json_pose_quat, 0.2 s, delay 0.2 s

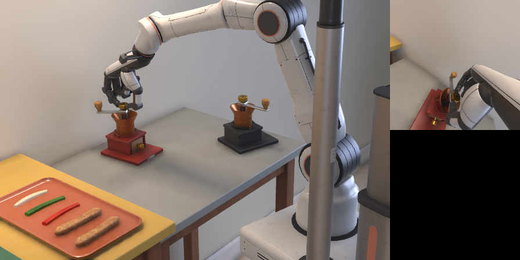R 718 184 145, -1 -2 -100, 98 22 -2, 17, tips 25 39 154, 24 94 156, 9 61 105, -14 58 93, -30 56 85. Camera -890 1081 866, 74 -54 -40, -59 -80 -3
{"arm": {"position": [0.718, 0.184, 0.145], "rotation": [0.001, 0.624, 0.781, -0.011], "gripper": 0.017, "thumb": [0.025, 0.039, 0.154], "index": [0.024, 0.094, 0.156], "middle": [0.009, 0.061, 0.105], "ring": [-0.014, 0.058, 0.093], "little": [-0.030, 0.056, 0.085]}}

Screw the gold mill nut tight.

{"arm": {"position": [0.721, 0.184, 0.146], "rotation": [0.002, 0.455, 0.890, -0.001], "thumb": [0.025, 0.040, 0.154], "middle": [0.009, 0.062, 0.104], "ring": [-0.014, 0.058, 0.092], "little": [-0.030, 0.056, 0.084]}}
